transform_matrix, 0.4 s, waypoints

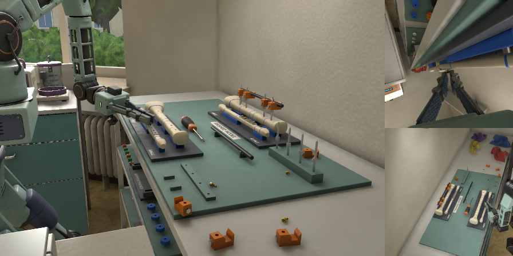R 401 83 78, 55 -81 -21, 82 57 0, 8. Base. Camera 190 -914 357, 32 90 -29, 94 -34 0
matrix: -0.117 0.824 0.554 0.401 0.168 0.566 -0.807 0.083 -0.979 -0.002 -0.205 0.078; gripper: 0.008
base: 0.000 0.000 0.000

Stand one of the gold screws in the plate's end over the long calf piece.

matrix: -0.115 0.824 0.554 0.400 0.177 0.566 -0.805 0.084 -0.977 0.006 -0.211 0.077; gripper: 0.016
